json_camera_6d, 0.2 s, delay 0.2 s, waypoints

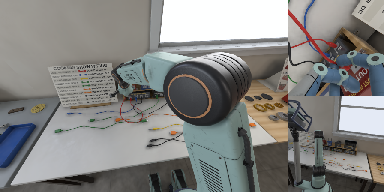R -118 -10 668, -7 37 93, -17 -92 35, 15, tips 0 29 102, 9 5 132, -8 1 130. Base. Head -8 45. Camera 596, 0 -71 -71
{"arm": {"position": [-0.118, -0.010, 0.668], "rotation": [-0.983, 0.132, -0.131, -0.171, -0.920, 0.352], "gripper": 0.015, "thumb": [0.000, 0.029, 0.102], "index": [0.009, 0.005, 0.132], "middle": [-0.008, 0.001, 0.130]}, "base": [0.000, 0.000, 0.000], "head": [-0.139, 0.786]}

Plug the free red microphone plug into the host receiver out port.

{"arm": {"position": [-0.119, -0.009, 0.666], "rotation": [-0.928, 0.273, -0.254, -0.337, -0.906, 0.255], "gripper": 0.000, "thumb": [0.000, 0.028, 0.102], "index": [0.003, 0.003, 0.127], "middle": [0.000, 0.002, 0.126]}, "base": [0.000, 0.000, 0.000], "head": [-0.139, 0.788]}
